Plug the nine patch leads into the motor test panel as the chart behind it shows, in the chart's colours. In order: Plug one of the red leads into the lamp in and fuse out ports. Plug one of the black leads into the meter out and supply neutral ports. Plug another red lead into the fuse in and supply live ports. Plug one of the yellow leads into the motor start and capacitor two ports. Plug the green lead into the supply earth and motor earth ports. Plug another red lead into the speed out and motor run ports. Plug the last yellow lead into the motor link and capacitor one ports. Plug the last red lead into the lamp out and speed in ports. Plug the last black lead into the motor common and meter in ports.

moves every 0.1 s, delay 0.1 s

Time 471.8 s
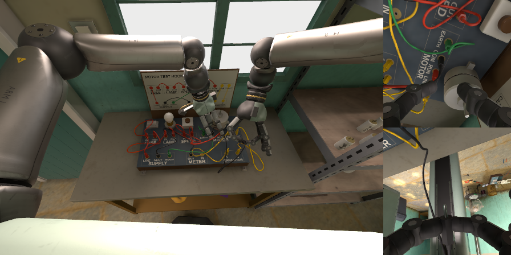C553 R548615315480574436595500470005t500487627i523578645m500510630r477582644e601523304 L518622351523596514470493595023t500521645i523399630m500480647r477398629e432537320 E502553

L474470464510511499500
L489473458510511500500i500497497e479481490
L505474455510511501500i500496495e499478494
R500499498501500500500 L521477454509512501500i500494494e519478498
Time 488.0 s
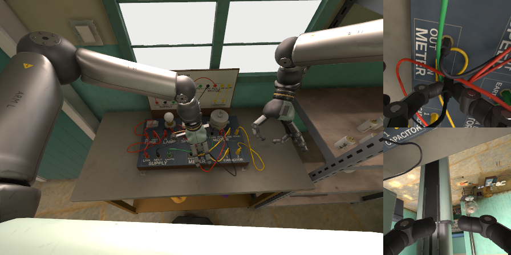C553 R570615316480574436595500470022t500479629i523603629m500519630r477602629e606519299 L514646329520598495487508599005t500513643i523422645m500490646r477422645e433543321 E502553

L501499487
L502499486
L502499488
L502499491
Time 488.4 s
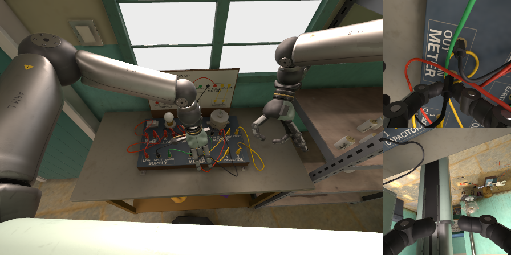C553 R570614316480574436595500470022t500479629i523603629m500519630r477602629e606519299 L515646325520598495485508599005t500513643i523422645m500490646r477422645e433544321 E502553

L501499499
L500499505
L499498508
L499498509
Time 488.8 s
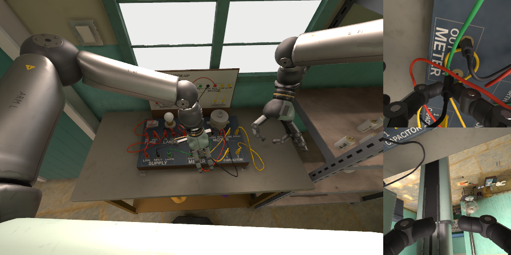C553 R570615316480574436595500470022t500479629i523603629m500519630r477602629e606519299 L516646324520598495485508599005t500513643i523422645m500490646r477422645e434544321 E502553

L499499505
hold
hold
hold
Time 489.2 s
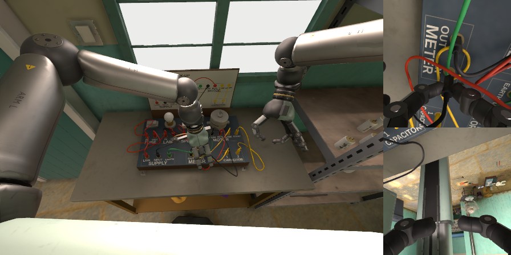C553 R570615316480574436595500470022t500479629i523603629m500519630r477602629e606519299 L516646327520598495485508599005t500513643i523422645m500490646r477422645e434544321 E502553

L498499502502500501500
L497500505504500501500
L497501504509500502500e507493500
L498501499514500504500
L499501495516500504500
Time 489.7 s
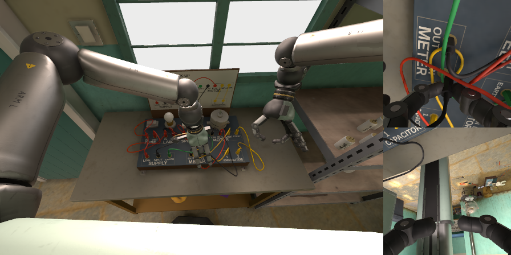C553 R570615316480574436595500470022t500479629i523603629m500519630r477602629e607519299 L515647328517598504485498599005t500513643i523422645m500490646r477422645e438541321 E502553

L501501493514500504500
L502500492509500502500
L502500491
L502500491
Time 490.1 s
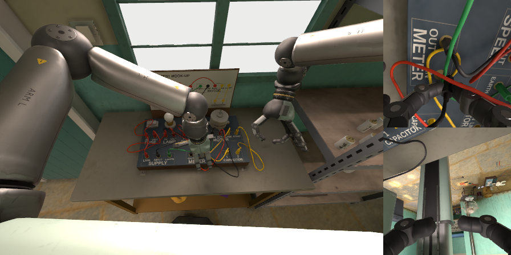C553 R570615316480574436595500470022t500479629i523603629m500519630r477602629e606519299 L515647327513597521486481597005t500513643i523422645m500490646r477422645e443540322 E502553

L502499492
L501499495
hold
hold
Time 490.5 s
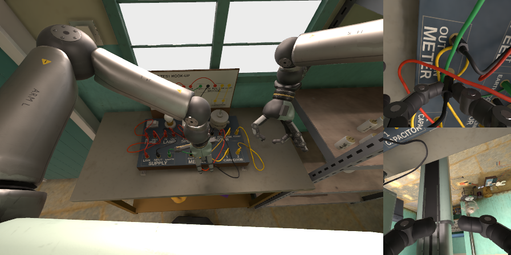C553 R570615316480574436595500470022t500479629i523603629m500519630r477602629e606519299 L517647324513597521486481597005t500513643i523422645m500490646r477422645e444540322 E502553

hold
L499500501493500499500
L498500504485500497500
L497499507482500495500
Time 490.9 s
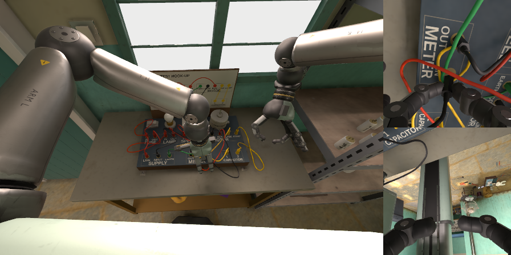C553 R570615316480574436595500470022t500479629i523603629m500519630r477602629e606519299 L517647324514598514485488598005t500513643i523422645m500490646r477422645e443541322 E502553

L497499507483500494500
L498501504490500496500
L499502501496500499500
L500502498
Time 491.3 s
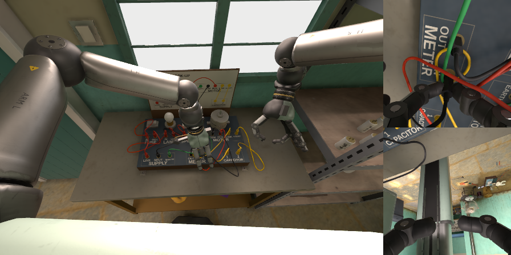C553 R570615316480574436595500470022t500479629i523603629m500519630r477602629e607519299 L516648326520598495485508599005t500513643i523422645m500490646r477422645e435545321 E502553

hold
L499500499
hold
hold
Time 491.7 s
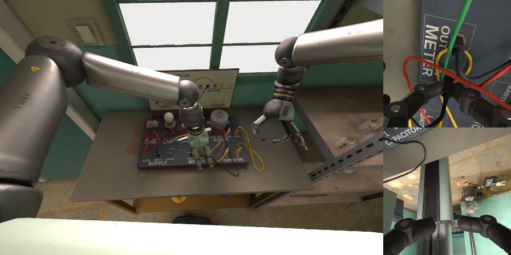C553 R570615316480574436595500470022t500479629i523603629m500519630r477602629e606519299 L516648326519598495485508599005t500513643i523422645m500490646r477422645e435545322 E502553

L499503499
L499507499
L499509499
L499510499
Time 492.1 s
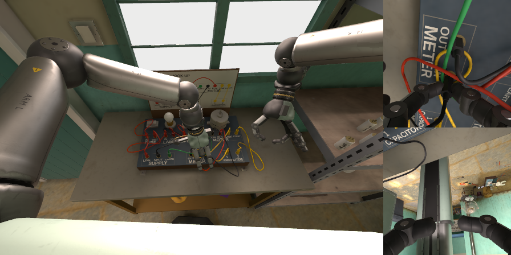C553 R570615316480574436595500470022t500479629i523603629m500519630r477602629e606519299 L516650327520598495485508599005t500512643i523422645m500490646r477422645e436546322 E502553

L499511499
L498513499
hold
hold
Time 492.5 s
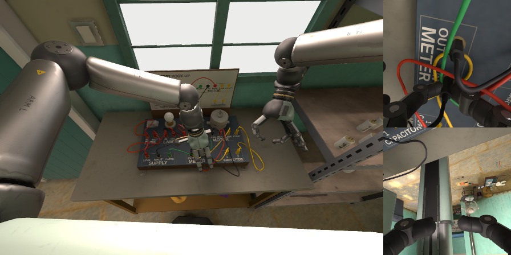C553 R570615316480575436595500470022t500479629i523603629m500519630r477602629e606519300 L517651327520598495485508599005t500511642i523422645m500489646r477422645e436548322 E502553

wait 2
L498504498t500479490i500498499m500537477r500498499
L498501498t500491496i500489495m500521489r500488493
L498501499t500504501i500481490m500500498r500481489
L498501499t500509502i500483489m500492500r500485491
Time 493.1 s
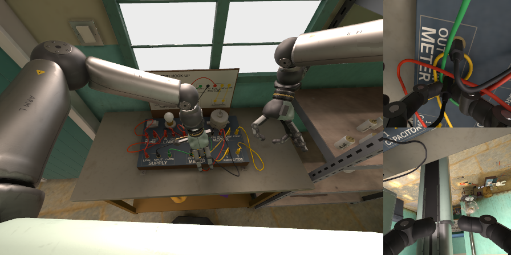C553 R570615316480574436595500470022t500479629i523603629m500519630r477602629e606519299 L516651327520598495485508599006t500513643i523416642m500489646r477416642e436547322 E502553

Lt500509502i500485489m500491501r500487491
L499499498t500509502m500492501r500492493
L500490498t500505501m500497501r500493494e499491500
L499480499
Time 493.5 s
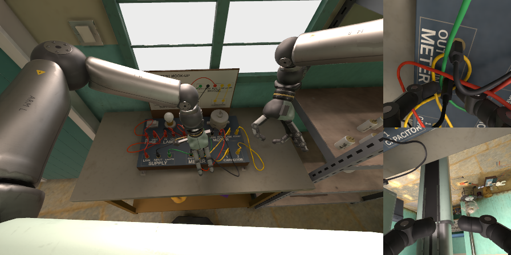C553 R570615316480574436595500470022t500479629i523603629m500519630r477602629e606519299 L516651326519598495485508599022t500520644i523399631m500481646r477401633e436547322 E502553

L498471499t500499500m500501500
L497465498t500502500m500498500
L495459497t500505500m500494500
L493457495t500509500m500491500
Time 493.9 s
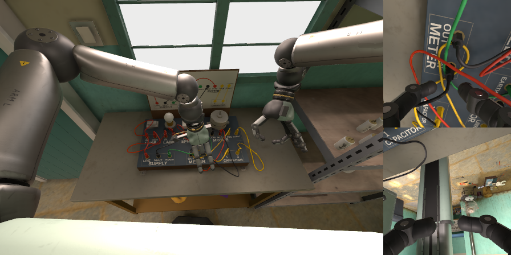C553 R570615316480574436595500470022t500479629i523603629m500519630r477602629e606519299 L516640326520598495485508599024t500522645i523397629m500480647r477397629e433540321 E502553

L491456493t500509500m500491500e487473491
L489459492e486474490
L489463492e486477490
L489470492
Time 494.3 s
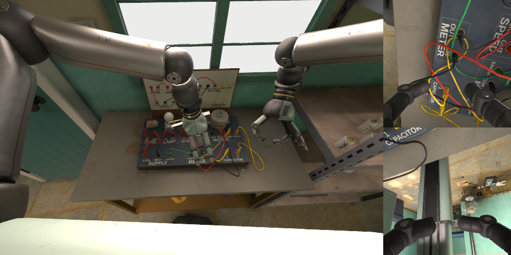C553 R570614316480574436595500470022t500479629i523603629m500519630r477602629e606519299 L512621324520598495485508599042t500531645i523397629m500471647r477397629e427528317 E502553

L489476493
L490482494
L494490496
hold
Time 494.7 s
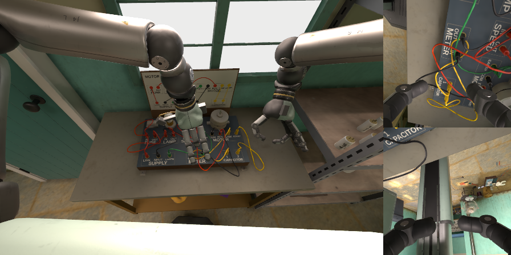C553 R570614316480574436595500470022t500479629i523603629m500519630r477602629e606519299 L508611321520598495485508599045t500532645i523397629m500469647r477397629e422522314 E502553

hold
hold
hold
hold
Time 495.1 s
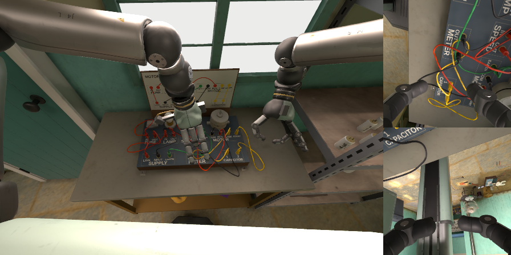C553 R570615316480574436595500470022t500479629i523603629m500519630r477602629e606519299 L507610321520598495485508599045t500532645i523397629m500469647r477397629e422522313 E502553

hold
hold
hold
hold
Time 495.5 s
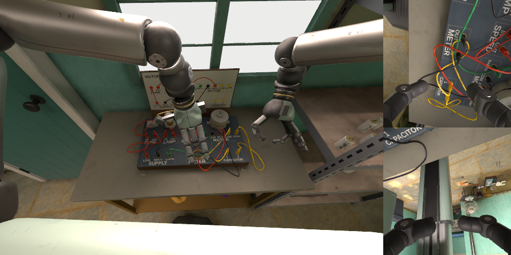C553 R570615316480574436595500470022t500479629i523603629m500519630r477602629e607519299 L508610321520598495485508599045t500532645i523397629m500469647r477397629e422522313 E502553

hold
hold
hold
hold
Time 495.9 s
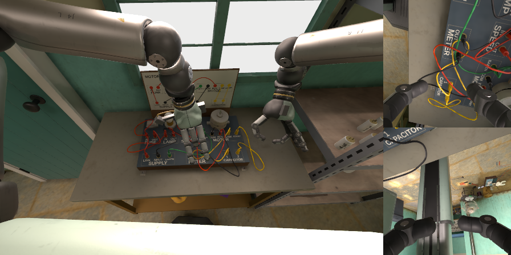C553 R570615316480574436595500470022t500479629i523603629m500519630r477602629e606519299 L508610321520598495485508599045t500532645i523397629m500469647r477397629e422522313 E502553

done
